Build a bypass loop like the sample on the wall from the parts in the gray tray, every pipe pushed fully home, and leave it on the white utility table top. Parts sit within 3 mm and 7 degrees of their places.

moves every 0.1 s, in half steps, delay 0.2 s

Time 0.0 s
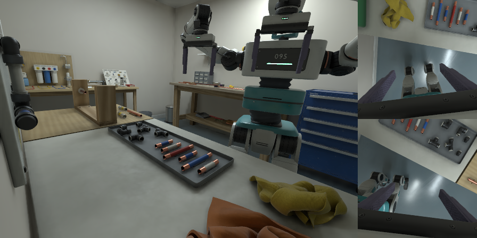C516 R522501461500600500411500546128e511445534 L583496402500600500411500546128e653444379

hold
B500500496
B501500486
B503500472
R499500502 B505500459
L497500500 B506500447
B506500438
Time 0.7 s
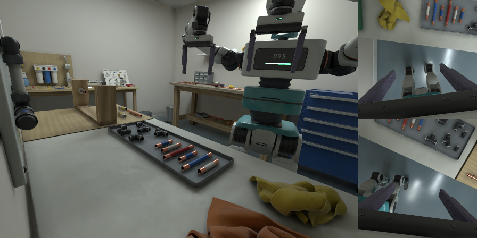C516 R520501469500600500415500553128e515445543 L576496405500600500415500553128e644444377

R500500503 L499500502 B506499432
B507499429
B508500429
B507500431
B506499435
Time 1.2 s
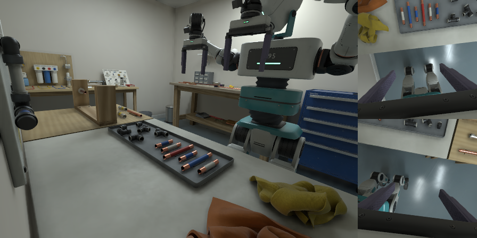C516 R518501492500600500430500572128e528446563 L557496417500600500430500572128e620444374

B506499443
B505500453
R500500497 B503500465
B502500478
R500500500 L503500500 B502500491
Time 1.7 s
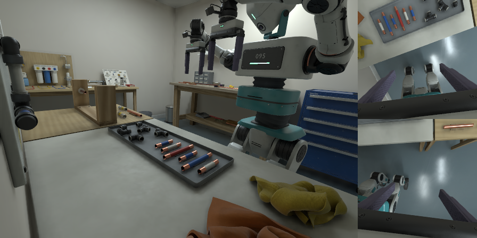C516 R521501515500600500449500586128e550446583 L542496432500600500449500586128e590444377

B507500502
R500500497 L500500497 B517500510
B529501515
B540501520
B550501525
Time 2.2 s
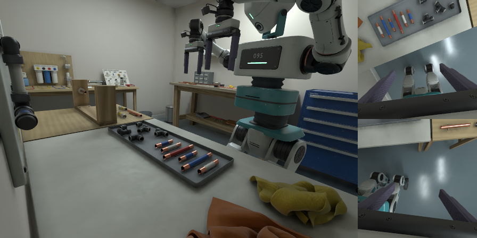C516 R515501510500600500448500585128e543445579 L537495428500600500448500585128e585444372

B556501528
R497500498 B560501530
B562502531
L501500498 B562502531
B558502529
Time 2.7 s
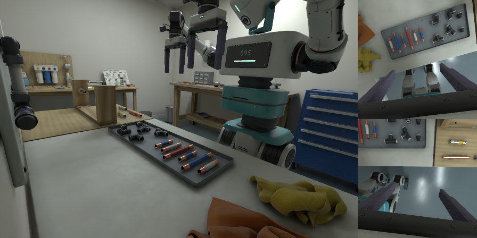C516 R485501480500600500439500579128e506445552 L516496401500600500439500579128e570444352

B553501527
B545501523
R502500501 B536501518
R503500502 B525501512
L502498504 B512500507
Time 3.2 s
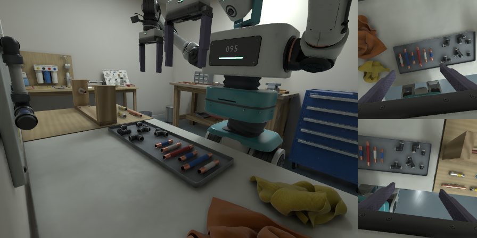C516 R462501451500600500431500573128e476445525 L500496375500600500431500573128e560444332

hold
hold
hold
hold
hold
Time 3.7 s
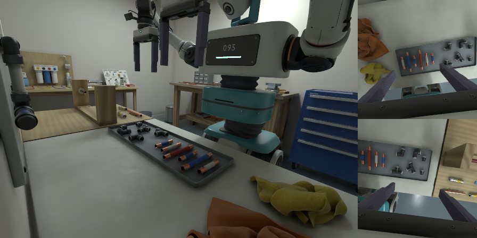C516 R460501449500600500430500572128e473445521 L500495373500600500430500572128e559444330

hold
hold
R500502500500502500500
R496504502498508499500
R494508505497514498500
R493514507497520498500
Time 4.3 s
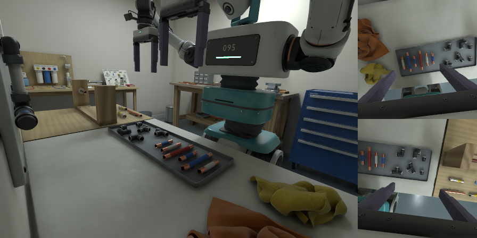C516 R460502449500600500432501574128e473446522 L499496373500600500430500572128e559444330

R490518507497526498500
R488522506496534495500
R489528505495538494500
R490534503495542494500e489550515
R493540500496544492500e484556508
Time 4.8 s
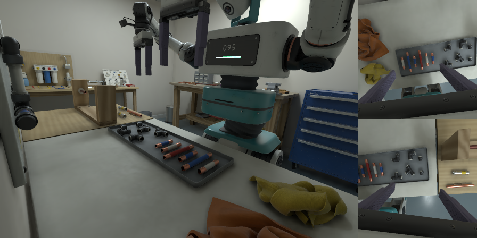C516 R457507450503600496452506588128e472452525 L499496373500600500430500572128e559444330

R495544494497546488500e482558504
R498546486498546489500e478558496
R501546481501546488500e474558491
R506548475501544488500e470560483
R507548466504542491500
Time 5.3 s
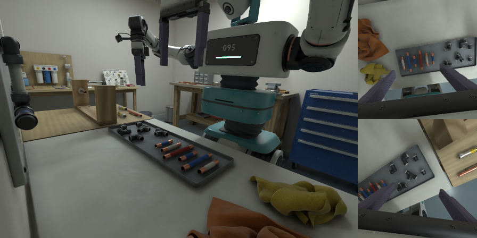C516 R456520448511599489500511599128e466470526 L499496373500600500430500572128e559444329

R510546463506540492500
R514542461507538493500e465538463 Le500500500
R515538459510536497500e462532457
R512534459510532500500e464520451
R511530461512530501500e465514453
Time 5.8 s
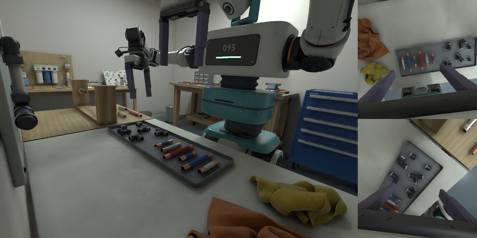C516 R459532437513599490537504593128e456483516 L499496373500600500430500572128e559444330

R509526464509528504500e471506452
R508522469510526507500e474502454
R506518475510524510500e476496458
R504514478507520510500e482492457
R501510481507518510500e483492465
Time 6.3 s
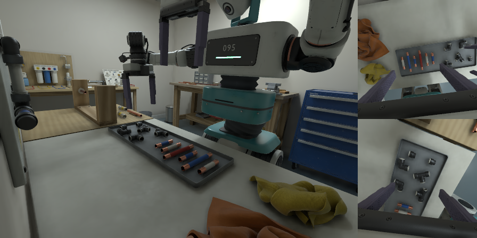C516 R461539428507600498560497580128e448484502 L499496373500600500430500572128e558444330

R499510487505516511500e488488472
R498506489503512510500e491488479
R500504493503508507500e494494481
R498502496502506504500
R498502499
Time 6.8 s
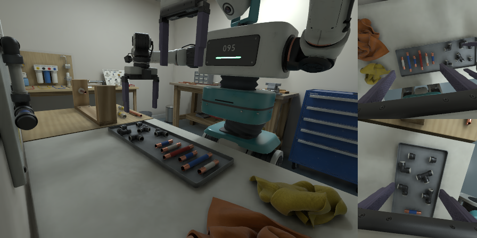C516 R461541424498600502570500571128e445482496 L499496373500600500430500572128e559444330

hold
hold
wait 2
L502518501
L502538501
R500498503498500499500 L504568501
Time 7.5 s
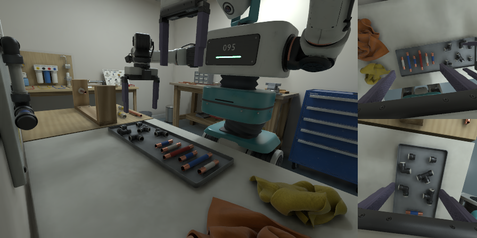C516 R461541424497600503572500570128e445482494 L499496373500600500430500572128e558445329

L506594502
R500498503497498498500 L506608502500498500500
L506612502e495546484
R500498503498500499500 L508608503e495544486
R500498503498500499500 L508600503e493544490
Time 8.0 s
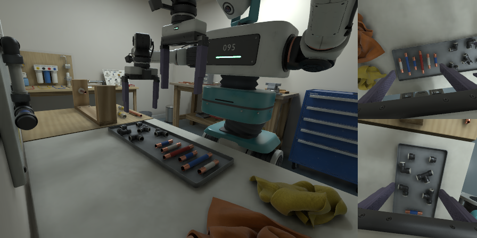C516 R461541424498600501571500570128e445482496 L501520374500600500430500571128e557456324

R500498503498500499500 L506574502
L502546501
L500522500
hold
hold
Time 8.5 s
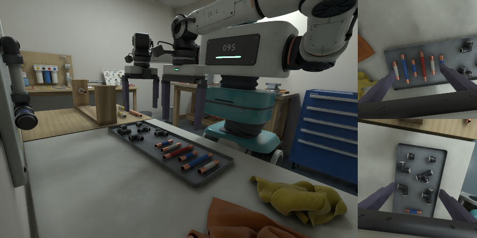C516 R461541425499600500571500570128e446482498 L502540374500600500430500571128e556464322

hold
hold
R491506506498518499460 L504506501500500500460
R480514510498542499460 L507514500500500500460
R468526521501570498460 L512526501500498500460
R456534527501594498500 L516534502500498500460
